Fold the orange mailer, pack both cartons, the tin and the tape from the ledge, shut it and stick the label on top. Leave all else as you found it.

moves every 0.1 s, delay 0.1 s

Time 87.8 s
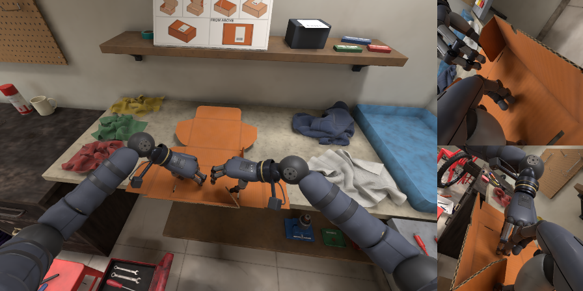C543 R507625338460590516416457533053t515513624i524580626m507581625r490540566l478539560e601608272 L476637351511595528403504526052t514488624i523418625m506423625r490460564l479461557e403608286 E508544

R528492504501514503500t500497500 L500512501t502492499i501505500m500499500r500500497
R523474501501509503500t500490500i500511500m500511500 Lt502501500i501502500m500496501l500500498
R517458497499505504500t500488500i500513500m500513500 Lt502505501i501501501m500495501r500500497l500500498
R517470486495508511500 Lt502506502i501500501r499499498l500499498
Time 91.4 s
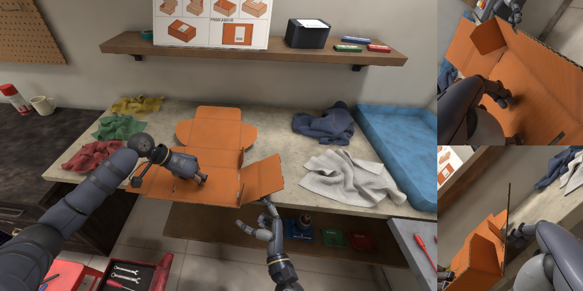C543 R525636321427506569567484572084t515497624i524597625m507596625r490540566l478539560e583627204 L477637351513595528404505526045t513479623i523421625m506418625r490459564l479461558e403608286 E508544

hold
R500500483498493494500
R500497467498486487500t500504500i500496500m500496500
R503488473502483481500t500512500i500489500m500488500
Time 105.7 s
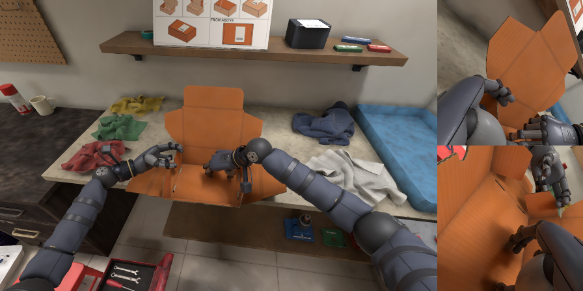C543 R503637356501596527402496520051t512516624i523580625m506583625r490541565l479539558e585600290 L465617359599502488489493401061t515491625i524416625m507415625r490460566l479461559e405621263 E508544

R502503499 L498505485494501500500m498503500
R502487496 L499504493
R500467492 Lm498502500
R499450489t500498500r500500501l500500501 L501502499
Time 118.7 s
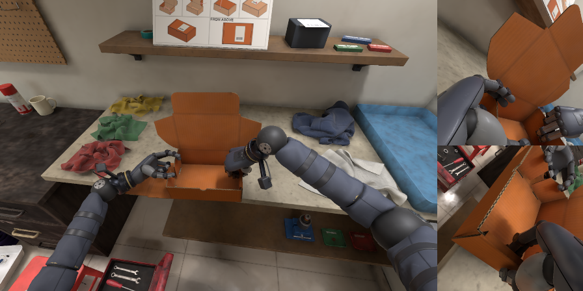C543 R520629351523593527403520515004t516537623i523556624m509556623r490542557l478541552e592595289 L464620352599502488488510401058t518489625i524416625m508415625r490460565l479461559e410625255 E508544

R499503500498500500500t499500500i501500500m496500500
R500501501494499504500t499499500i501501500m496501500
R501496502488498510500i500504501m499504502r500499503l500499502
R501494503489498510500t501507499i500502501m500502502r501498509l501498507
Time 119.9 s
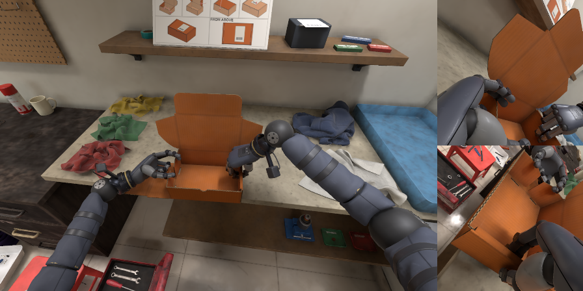C543 R520630351511598513401510511005t515537624i523557624m506557624r490542558l478541553e592595290 L464620353599502488488510401058t518489625i524416625m508415625r490460565l479461559e409625255 E508544

R499507500499500500500i500497499r500501498
R499508500
Rl500500499
hold
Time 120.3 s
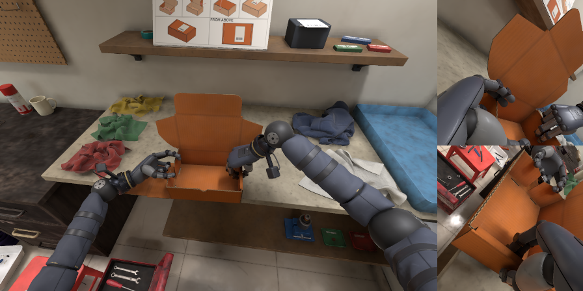C543 R520630351511599513401510511005t514537624i523556624m506557623r490543556l478542551e591595290 L464620353599502488488510401058t518489625i524416625m508415625r490460565l479461559e410625256 E508544

hold
Rt502512496m500498500
Rt501505499i500499500m500499500
Rt500499500i500501500m500501500
Rt500498500i500502500m500502500
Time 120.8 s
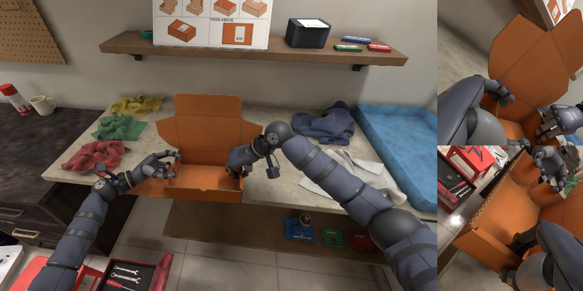C543 R520630351511599513401510511006t514536624i523556624m507557624r490543556l478542551e591596289 L464620353599502488488510401057t518488625i524416625m508416625r490460565l479461559e410625256 E508544

Rt500498500i500504500m500503500
Rt500498499i500505500m500504500
Rt501490500i500511501m500511501r500500504l501498502
Rt501488499r500498505l501498505
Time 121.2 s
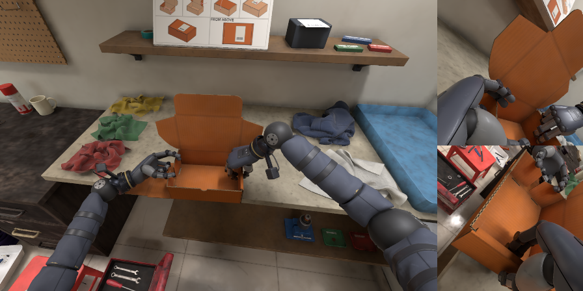C543 R520631351511599513401510510013t514532625i523560624m507560623r490543555l478542551e591596289 L464620352599502488488510401057t518488625i524416625m507416625r490460565l479461559e410625255 E508544

Rt501492500i500507501m500507501r500497510l500499504
Rm500503501r500498508l500499503
Ri500502500m500502501r499499508l501498503
Rt500501500r499500508l501499503
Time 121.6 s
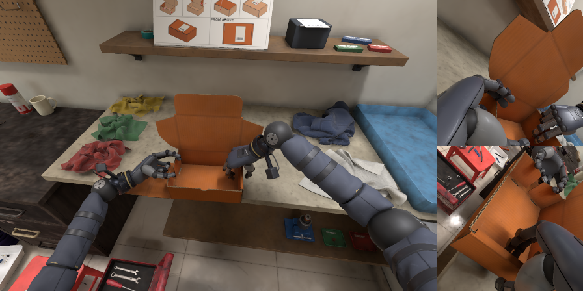C543 R519630351511598514401509510033t515522624i523570625m507570625r490540560l478540555e591596289 L464620353599502488488510401057t518488625i524416625m507416625r490460565l479461559e410625256 E508544

R502506501r500500509
R503500501496500500500r500501510l501500502
R504491501494500501500r500501510l500500502
R504482501493499502500r500502508
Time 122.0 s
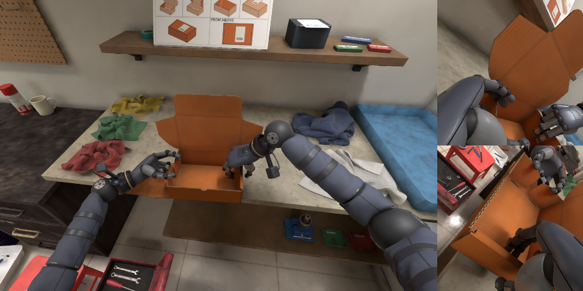C543 R520629351510599513401509510034t515522624i523571625m507571625r490539566l479539558e592595290 L464620353599502488488510401057t518488625i524416625m507416625r490460565l479461559e410625256 E508544

R504473501493499503500r500502501
R505472500495499502500r500501497
R506476500r500499494
R508487500r500498496
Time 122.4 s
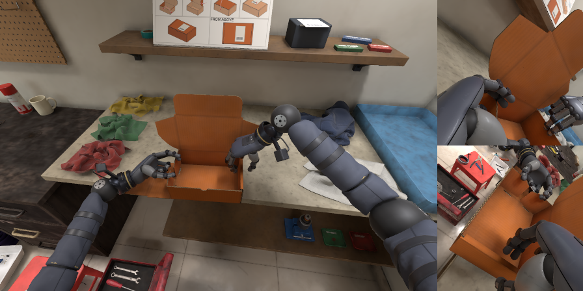C543 R521619350507600504401506508034t515522624i523571625m507571625r490541571l478539560e591590293 L464620352599502488488510401056t517488625i524416625m507417625r490460565l479461559e410625255 E508544

R511497500r500499497
R509505499
R504508500
R500510500
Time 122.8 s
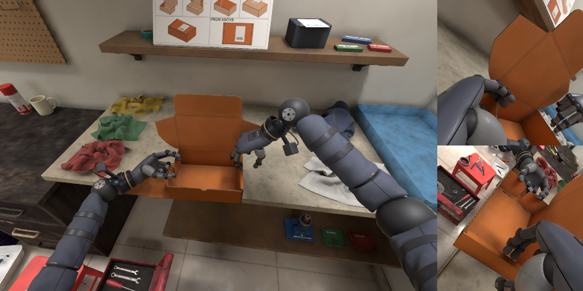C543 R525616350507600503401507508034t515522624i523571625m507571625r490540567l478539560e594589292 L464620352599502488488510401056t517488625i524416625m507417625r490460565l479461559e410625255 E508544

R499510501
R500510500
Ri501502501m500503501
R502503501i501503501 L498494501t498503500i500499500m499499500
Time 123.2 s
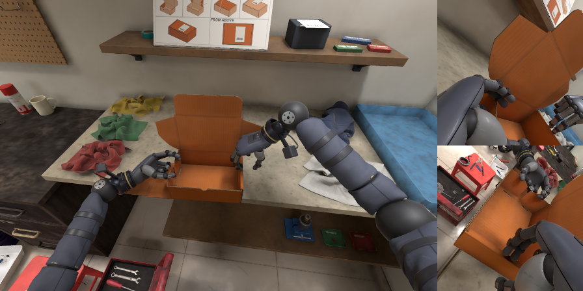C543 R525618350506600504400505508031t515522624i523569624m506569624r490540567l478539560e594590292 L464620353599502488488510401057t517488625i524416625m507416625r490460565l479461559e410625256 E508544

R501496501t500497500i501506501m500507501 L494482500500499500500t498504500i500498500m499498500l500500501
R496489501501501499500t500489500i501516501m500516501 L480480493500495500500t499505500i500497500m500497500r500500501
R490484502503501500500t500488500m500515500 L465486483500490500500i500497500m500497500
R479490505507502502500i500507500m500507500 L460497472500487500500
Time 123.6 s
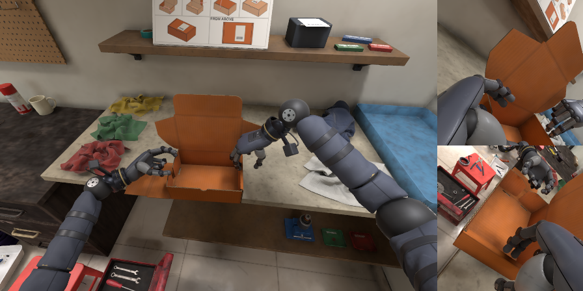C543 R524615350507600504401506509043t515519624i524577626m506577626r490540567l478539560e593589291 L460614351600502492491509401062t515492625i524414625m506415625r490460565l479461559e406623251 E508544

R467499509510504503500 L463507465500485500500
R461508511512504504500t500499500i499499500m500498500 L475518459500485500500
R461513512513504505500 L489527455500487500500
R472522508510503504500 L498532454500488500500e536500443
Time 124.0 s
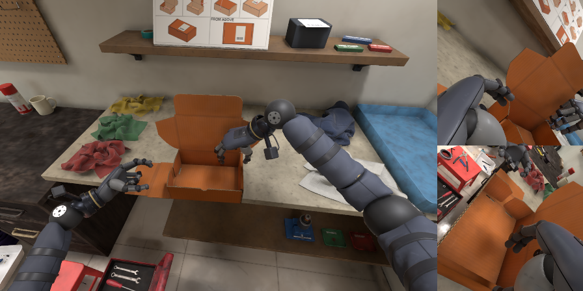C543 R512614354503599517401501514059t515510624i524584626m506584626r490540567l478539560e588591294 L445617337599503514513509401066t515494625i524413625m506413625r490460566l479461559e407623228 E508544

R486532504505502502500 L502535456501489499500e541498449
R496535502 L505540463501490499500e534496461
R500533500 L506546473500491500500e522495475
R500528500 L505547490499493500500e517503496
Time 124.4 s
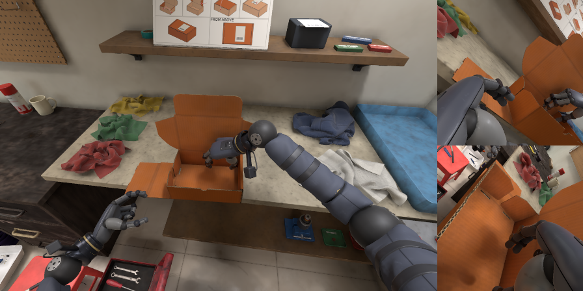C543 R503626357500597526402496517059t515510624i523584626m506584625r490540567l478539560e583598291 L445633319595502531531509405066t515494625i524413625m506413625r490460566l479461559e422622206 E508544

R500524500 L505545507500496500500e517512515
R500519501 L506529523500498500500
R500515500 L507510532
R501510500 L505500532
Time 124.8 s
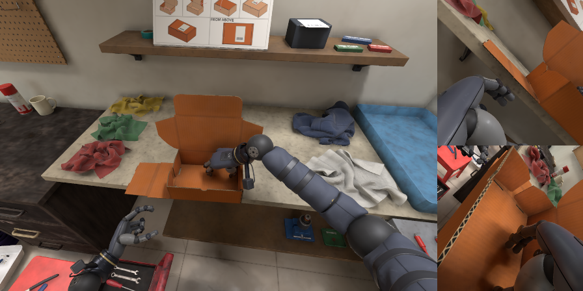C543 R503637357500597526402495517059t515509624i523584626m506584625r490540567l478539560e582602288 L447650321592502538538509408066t515494625i524413625m506413625r490460566l479461559e429625209 E508544

L504498528
Rt502502501 L502498519
Rt502503501
R502510501
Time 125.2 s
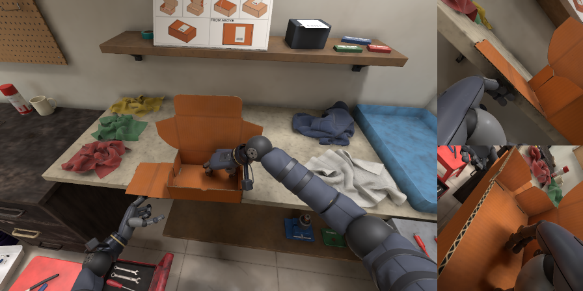C543 R503637357500596526402496517060t514509624i523584626m506584625r490540567l478539560e582602289 L449650333592502538538509408066t515494625i524413625m506413625r490460566l479461559e428629219 E508544

Rt502502501 Lm500500501
Rt502507500i501498500m500497500r500500499l501501499
Rt502513499i500495499m500494499r500500497l501501498 L500490501501499502500e492497494
Rt502520498i500492499m500491498l501500497 L499478500501499504500e483492489
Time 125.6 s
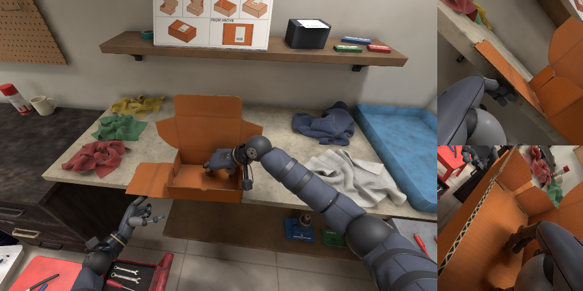C543 R503637358501596527402496517059t513509625i523584626m506583625r490540566l479539559e582602289 L449650333592502538538509408066t515494625i524413625m506413626r490460566l479461559e428629219 E508544

Rt502518499m500495499r500500497l501500497 L500469501502500506500e479490491
Rt503509499i500495500m500501500r500500497 L503471502502502507500m501496500
Rt503500500i500497500m500504501r500500497l500500498 L508472504502508509500m501496500
Rt503496501i500500501m500504501r500500497l500500498 L511473507503514510500
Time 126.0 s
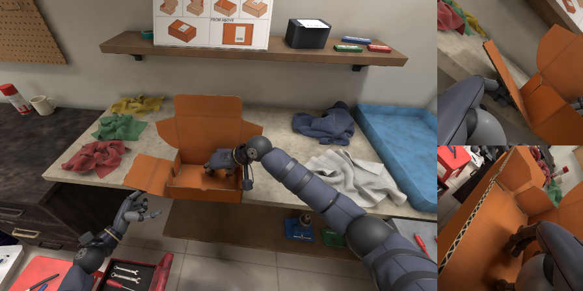C543 R503637358500596527402495517042t513521623i523580625m506576624r490540563l479539556e582602289 L449639332592509538537514408065t515494625i522413625m506414626r490460566l479461559e419625215 E508544

Rt502494501m500503500l500501498 L516477508504516511500
Rt502493501i501502500m500502500r500501499 L521481509504516512500i502499501m500501500
Rm500502500r500502500l500501500 L514484509507515515500
Rt502493501r500501501l500500502 L503486509511514518500i502499500
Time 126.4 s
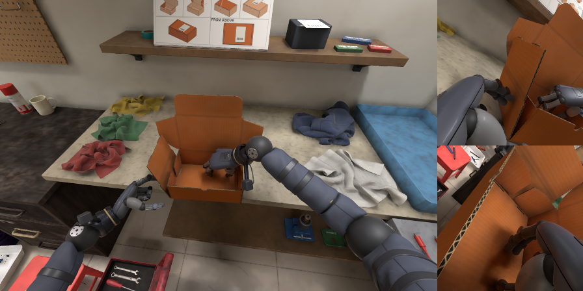C543 R503637358499596527402495517045t513520623i523579625m506581625r490540560l479540554e583603289 L456629334595524518513523403067t515494625i523413625m507412626r490460566l479461559e403620225 E508544

Rt502492501i501503500r500500502 L497487508513513518500
Rm500501500r500500502l500499502 L496487508513513518500
Rr500500502l500499502 L497486509513513519500e478484527
Rt502492501 L498486509513513519500e479483527
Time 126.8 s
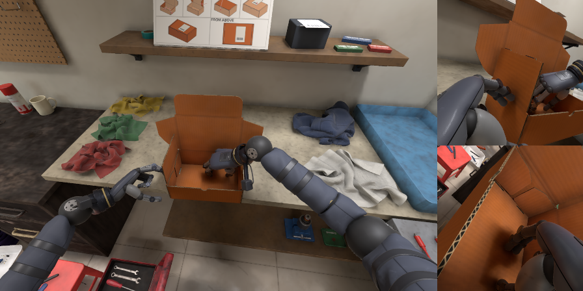C543 R503637358500596527402495517045t513520623i523579625m507582625r490541562l478540556e582603289 L455624337588547506485540409066t515494625i524413626m507413626r490460566l479461559e394615236 E508544

Rr500500502 L501489509515513515500e491492525
Rt502491501l501500501 L504492511517513509500e503502524
L509496514519513504500i500498500
L513500516521514500500
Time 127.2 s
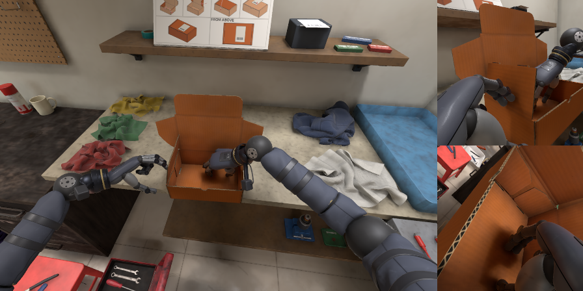C543 R503637358500596527402495517046t513520623i523579625m507582625r490541564l479539557e582603289 L455619342576565503456555429065t515494625i524414625m507413626r490460566l479461559e391612250 E508544

Rl500500501 L516501517519513499500
L518502516516511502500i500496500
L520504514508507511500
L521506512499503520500t500499500i500499500m500501500
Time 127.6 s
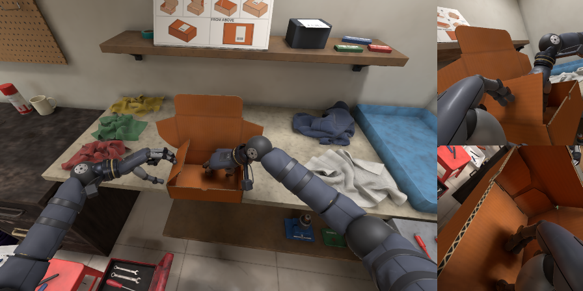C543 R503637358500596527402495517046t513520623i523579625m507582625r490541564l479539558e582603289 L460619347576565507445570454066t515494625i524413625m507413626r490460566l479461559e398617259 E508544

L518506509500502524500t500496500i500503500m499502500
L513506507505505524500t500488500i499508500m499505500r500500498l500499498
L509505506507508524500t501478498i499513500m499511499r500500497l501500497
L508505506508509523500t501482498i499509499m500508499r500500497l501500497
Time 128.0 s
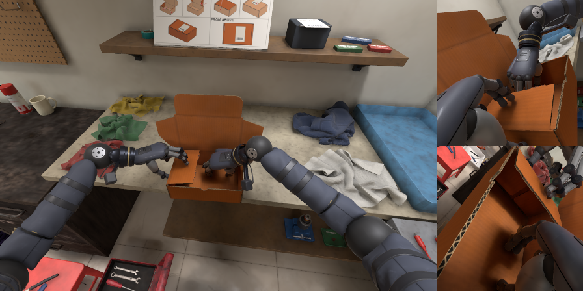C543 R503637358500596527402495517046t513520623i523579625m507582625r490541564l479539558e582603289 L466621351551586506423549461060t515490625i524415626m506416625r490460565l479461559e394609270 E508544

L509506506509509522500t501488498i500506499m500507499r500500497l501500498
L510506505509509522500t500496500i501500500m500503500r500500497l500500498
L507504504506506515500t499498500r500500497l500500498
Lt499499500l500499498
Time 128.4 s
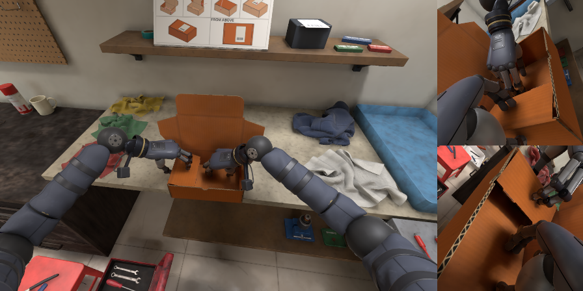C543 R503637358500596527402495517049t512517623i523580625m507582625r490541564l479539558e582603289 L468624353520597514405523477044t516483624i523425625m506423624r490460561l479461556e394603281 E508544

Lt500496499i500502500m500503500r500499498
Lt500497500i500501500m500502501r499499499
L502503502500500500500r499499501l500500501
L503504502501503505500t500499500i500499500m500500501r500500502
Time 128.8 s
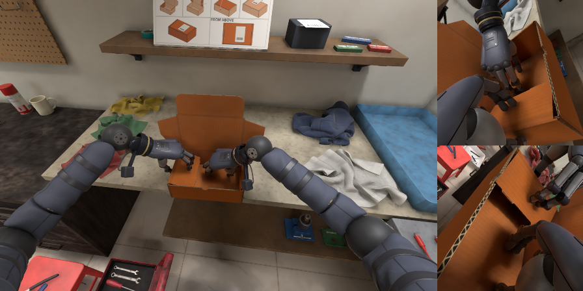C543 R503637358500596527402495517051t512516623i523581625m507582625r490541564l479539558e582602289 L468624354516598516404519480045t516484624i524425625m506423625r490459559l479460554e394602282 E508544

L504506503501507510500t499500500i500498500m500498500r500500503l500500502
L506508504501509513500t500504500i500494500m500494500r500500504
L506509504502509514500t500502500i500497500m500497500l500500502
L504508502504509513500t500501500i500497500m500498500r500500502
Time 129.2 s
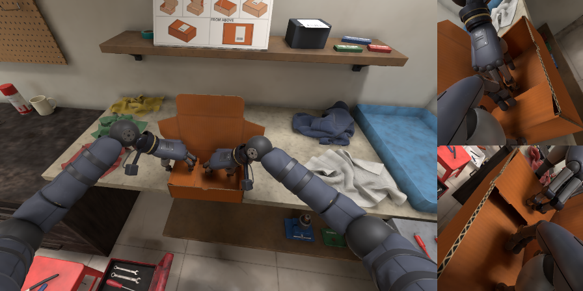C543 R503637358500596527402495517051t512516623i523581625m507582625r490541564l479539558e582603289 L470626355502598517401504490052t515487624i524421625m506420625r490459563l478460556e398600289 E508544

L502508501505508511500t500496500i500501500r500501502l501501503
L500508501505508510500t500491499i500504500m500503500r500501501l501501502
L499508501505508510500r500500499l501500500
L498506501506507507500i500505500m500503500l500500499
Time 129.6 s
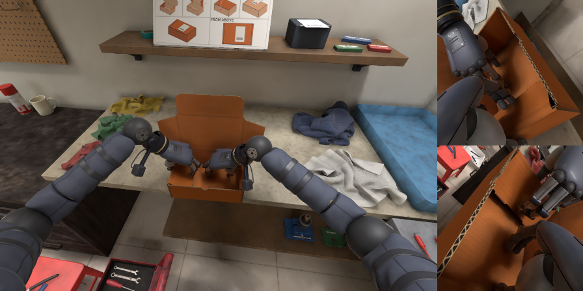C543 R503637358500596527402495517051t512516623i523581625m507582625r490541564l479539558e582602289 L469628355489596524401489501050t515485624i524420625m506420625r490460565l479461558e399599292 E508544

L498506501505506503500t500493500i500505500m500503500
L497506501504506500500t500492499i500505499m500503499r500500498l500500499
L497505501504506500500t500491499i500506499m500504499
L497504501503504500500t500490498i500507499m500505499
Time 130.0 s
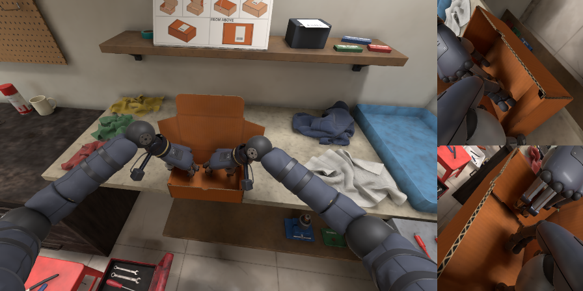C543 R503637358500596527402495517051t512516623i523581625m507582625r490541564l479539558e582602289 L468630355487593534402482511040t515479624i523425625m506425624r490460563l479461557e398599290 E508544

L497504501501502499500t500490499i500507500l500500499
L497504501500501498500t500490499i500508500m500504500r500499499
L497503502499501498500t501489499i500508499m500504500
L498502502t501488497i499509498m500505499
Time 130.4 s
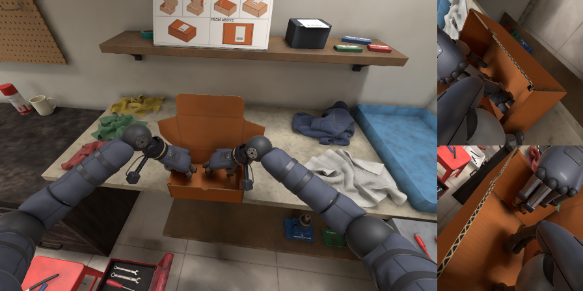C543 R503637358500596527402495517051t512516623i523581625m507582625r490541564l479539558e582602289 L467632355489592537402483513030t515474623i523429625m506429624r490459562l478460556e396599289 E508544

L498501502500501499500t501488497i499510498m500506499r500500499l501499499
L497501501500501500500t501487497i499510498m500506499
L497500502500501503500t501486497i499512498m500506499
L498499504498495504500t501485496i499513497m500507498r500500499
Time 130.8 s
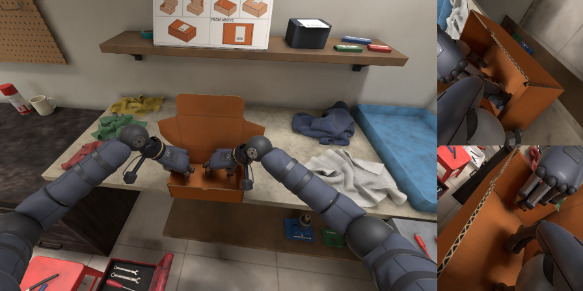C543 R503637358500596527402495517051t512516623i523581625m507582625r490541564l479539558e582602289 L466632355491593537402485514023t515470623i523431625m506434624r490459561l479460555e395599288 E508544

L498497506495487504500t501484495i499515496m500509497l500500499
L498496506496489503500t501483495i498515496
R503509500 L497496505499495502500t502481494i498515496m499511496
L497496503t503480493r500499499
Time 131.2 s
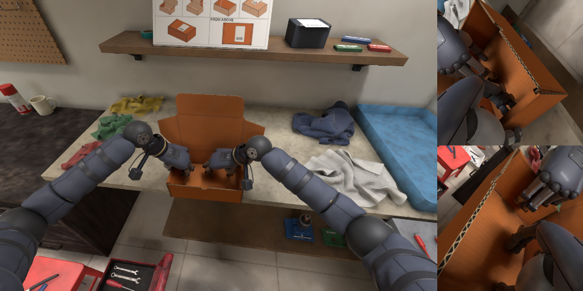C543 R502637358500596527402495517050t512516623i523581625m507582625r490541564l479539558e582602288 L465631356483594530402481504021t514469624i524433625m507434624r490459560l479460554e397598291 E508544

hold
Lt504477491i498516495m499514495l500500499
hold
Lt504477491i498515495m500513495r500500499
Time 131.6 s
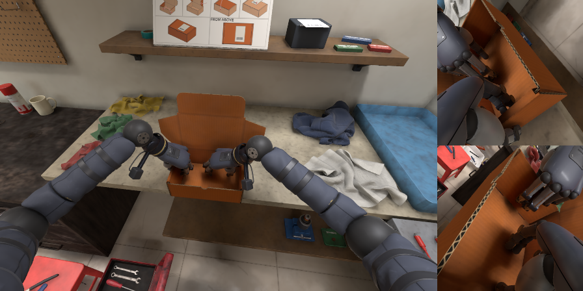C543 R503637358499596527402495517051t512516623i523581625m507582625r490541564l479539558e582602288 L465631356482594530402480503015t514466623i524436625m506437623r490458559l479460554e397598291 E508544

L500497501t504475490i498514495
L500496501t504474489i497514495m500512495
L501496501t503473488i497513495m499511495l500499499
Lt503472487i498512495m499511495
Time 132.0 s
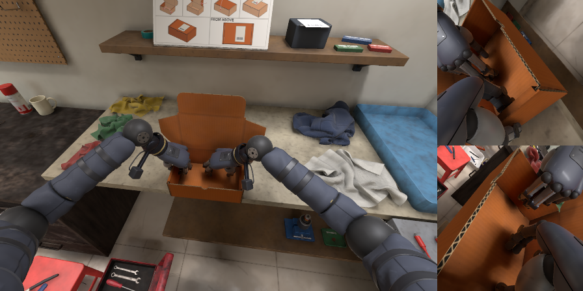C543 R503637358499596527402494517051t512516623i523581625m507582625r490541564l479539558e582602288 L465630357481593531402479503006t516463623i523443623m507443622r490457558l478460553e398598291 E508544

Lt503471486i499512495m499511495r499500499
L501498500t503470485i498513495m499512495
Lt503468484m499513494
Lt503467483i497514494m499514493
Lt503466482i498515494m498515493
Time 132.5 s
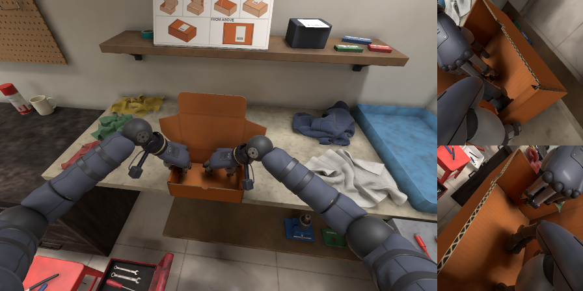C543 R503637358499596527402494517051t512516624i523581624m507582625r490541564l479539558e583603288 L465630357482593531402480503004t516463623i523444624m507444623r489457557l478459552e398598291 E508544

Lt502476490i499510496m497510495
L501501501499500500500t500494498i499502499m500502499
L500501502496500499500t501500500i499499500m503499500
L500497503489501495500t500500499
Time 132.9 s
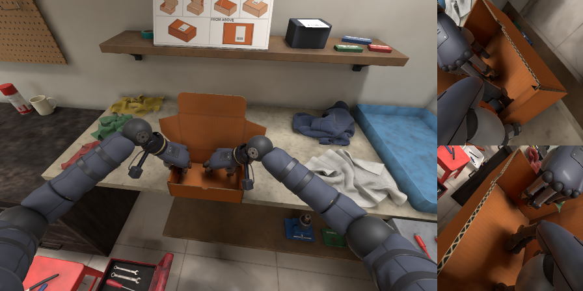C543 R503637358499596527402494517051t512516623i523581625m507582625r490541564l479539558e583603288 L465630357482594530402480503005t516464624i523444624m506444623r489457557l478459552e398598291 E508544

L499493503485502492500t499496500i501498501m499498502r501502509l501502507
L500495502490501495500t499490498i500501500m499501500r501502507l501502506
Lt500484496i500504499m499504499r500500502l501500501
Lt501485495r500500497
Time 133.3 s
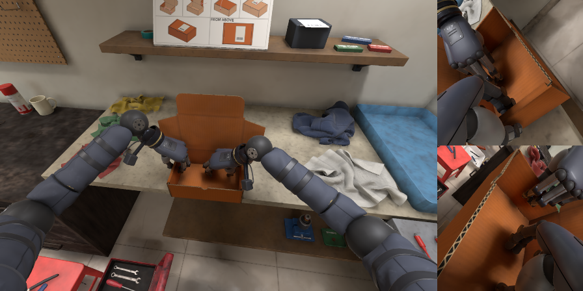C543 R503637357500596527402495517051t512516623i523581625m507582625r490541564l479539558e582602288 L465628357490598515401489507008t516464624i523442625m506441624r490459564l479461557e400597294 E508544

L501501501t501485495m500505498r500500497
L502503501i499504498r500500497l500500498
L502505500l500500498
L501506500i499504499r500499497l500499498
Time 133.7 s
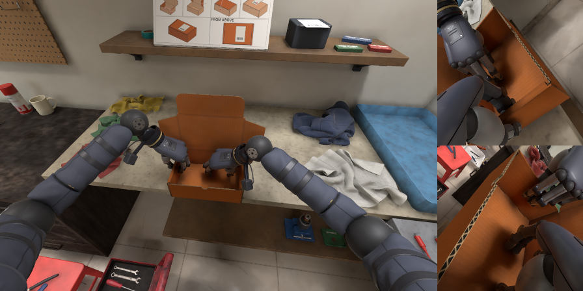C543 R503637358500596527402495517051t512516623i523581625m507582625r490541564l479539558e582602289 L464628357490598515401489507005t515463624i523443624m507443624r490459560l479460555e400597295 E508544

L501507501l500499498
L501509501
L501511501r499499498l500499498
L501512500
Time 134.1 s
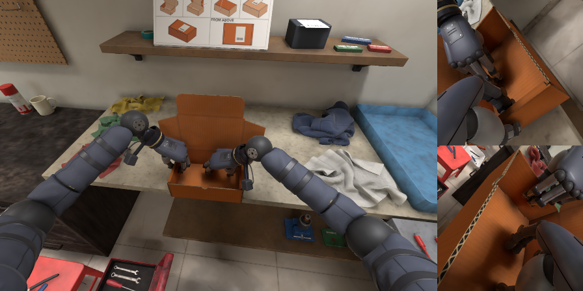C543 R503637358500596527402495517051t511516623i523582625m507582625r490541564l479539558e582603289 L464629357490598515401489507005t515463624i523443624m507443624r490458558l478459552e400597295 E508544

L501511500
hold
L501509501
hold
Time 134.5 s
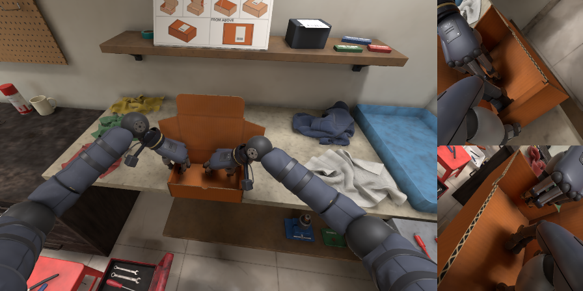C543 R503637358500596527402495517051t511516623i523582625m507582625r490541564l479539558e582603289 L465630357490598515401489507005t515463624i523443624m507443623r490458556l478458551e400598294 E508544

Lt503485495m499503500
hold
hold
R503488498 L501504500t503482493i500504498m500504498r500499500
R503466496 L501501500t504479492i499506498m500506497
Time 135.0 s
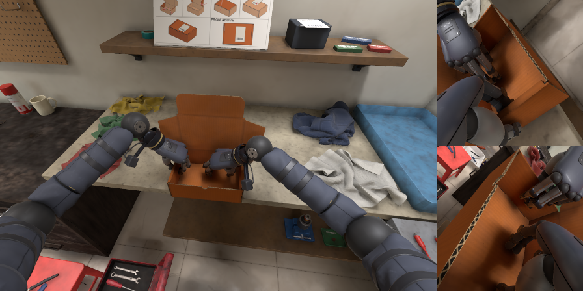C543 R503637357500596526402496517052t512515624i523582625m507582625r490541564l479539558e582603289 L465630357490598515401489507005t515463624i523443624m506443624r490457556l478458551e400597294 E508544

R503446496500502501500i500501500m500501500r500500501 L501500500m500507497
R507442492500505501500t501497500i500502500m500502500l500500501 L500500499500500500500i499508497
R520454489501515504500i500503500m500503500r500500501 Lt503480492m499508496
R533472486502525507500 L500501500
